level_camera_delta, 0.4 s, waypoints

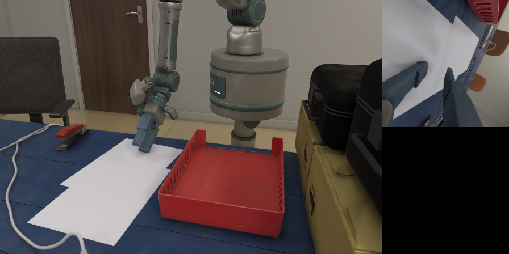R -163 433 879, -31 61 -73, -23 -79 -56, 39. Camera 479, 0 40 92, 100 0 0

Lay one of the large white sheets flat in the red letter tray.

R500500499500500500502
